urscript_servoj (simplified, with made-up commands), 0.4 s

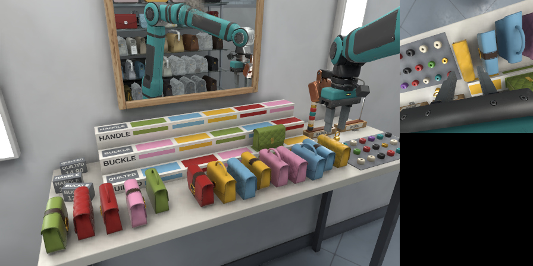R joints 32 6 99 0 74 -28, 614 -343 118, 0 0 -100, 7 100 0, 42. Base. Camera 77 345 436, 84 -37 -40, -41 -91 -1
servoj([0.5546, 0.1044, 1.7354, 0.0015, 1.2973, -0.4852])
rq_move(157)
set_base([0.000, 0.000, 0.0000])

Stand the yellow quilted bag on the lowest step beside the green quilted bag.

servoj([0.5627, 0.1051, 1.7397, 0.0024, 1.2948, -0.5096])
